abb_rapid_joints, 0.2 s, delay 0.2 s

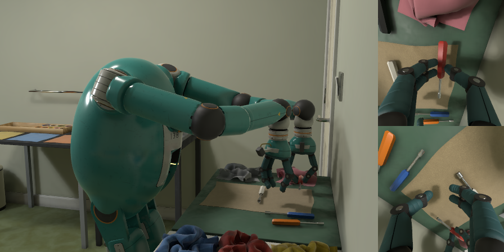R joints 77 35 -64 84 77 -91 -79, 490 -74 889, 0 0 -100, -78 63 0, 31, tips 0 -25 146, 12 24 147, -12 24 147. L joints 74 22 -51 59 -117 95 44, 559 76 872, -1 0 -100, 100 0 -1, 12, tips 0 15 146, 12 -14 147, -12 -14 147. Torso joints 487. Base. Camera 572 -1354 1299, -27 95 -17, 96 27 -1
T_ROB_R: MoveAbsJ [77.0,34.8,-64.3,84.1,76.9,-91.5,-78.7], vmax, fine, tool0;
T_ROB_R: g_MoveTo 31.5;
T_ROB_R: Set_thumb [0.0,-24.8,145.6];
T_ROB_R: Set_index [11.5,23.8,146.8];
T_ROB_R: Set_middle [-11.5,23.8,146.6];
T_ROB_L: MoveAbsJ [74.5,22.4,-50.5,59.0,-116.6,95.4,44.2], vmax, fine, tool0;
T_ROB_L: g_MoveTo 11.6;
T_ROB_L: Set_thumb [0.0,14.9,145.7];
T_ROB_L: Set_index [11.5,-13.7,146.7];
T_ROB_L: Set_middle [-11.5,-13.9,147.0];
Set_torso [487.0];
Set_base [0.0,0.0,0.0];

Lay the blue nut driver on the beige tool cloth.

T_ROB_R: MoveAbsJ [76.0,36.6,-62.7,81.5,76.6,-91.6,-69.4], vmax, fine, tool0;
T_ROB_R: g_MoveTo 31.2;
T_ROB_R: Set_thumb [0.0,-24.9,145.6];
T_ROB_R: Set_index [11.5,23.7,146.7];
T_ROB_R: Set_middle [-11.5,23.9,146.6];
T_ROB_L: MoveAbsJ [73.9,21.0,-50.8,62.2,-115.4,98.1,48.3], vmax, fine, tool0;
T_ROB_L: g_MoveTo 0.0;
T_ROB_L: Set_thumb [0.0,0.8,140.0];
T_ROB_L: Set_index [11.5,-3.0,142.8];
T_ROB_L: Set_middle [-11.5,-2.2,142.1];
Set_base [-0.1,-0.1,0.0];
